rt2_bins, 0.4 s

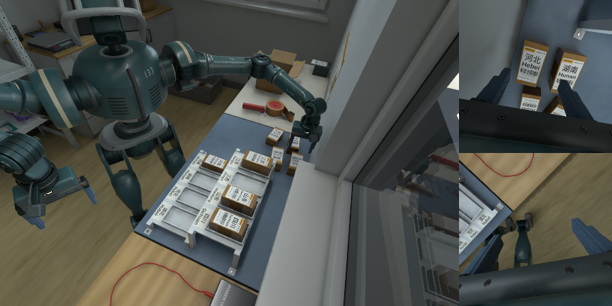R 376 -298 1070, 0 0 -100, 0 -100 0, 110. L 482 522 928, -1 1 -100, -80 -60 0, 76. Base. Camera 850 -178 1617, -53 45 -72, 60 80 5

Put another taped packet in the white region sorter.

0 128 128 128 128 128 128 0 126 137 98 127 128 121 79 128 128 128
